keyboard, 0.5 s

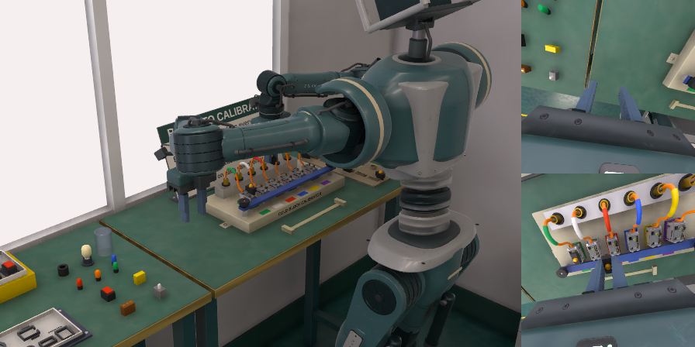R 28 709 1645, 0 100 1, 70 0 71, 14. L -157 724 1349, 0 100 0, 69 0 73, 40. Base. Camera 849, 0 42 91, 100 0 0

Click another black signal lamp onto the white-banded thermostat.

R> a15 f44 s19 x14
